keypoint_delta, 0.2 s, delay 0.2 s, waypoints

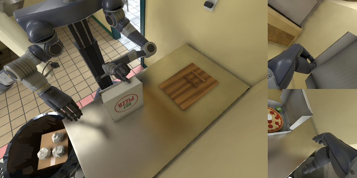R -329 517 200, -11 97 -23, 92 1 -39, 96, tips 15 -12 123, 21 106 124, 4 107 126, -13 107 122, -27 101 104. L -54 490 331, 69 9 -72, -5 100 8, 0, tips 15 -39 124, 17 -50 125, 6 -45 62, -10 -43 55, -22 -42 51. Base. Camera 1666, -5 86 51, 100 6 0

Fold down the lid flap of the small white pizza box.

R571450524506500553482509509t500500500i500499500m500500500r500499500l500502499 L481496531499513502501504499t504474488i505528485m500500500r500500500l501501501 B500500500
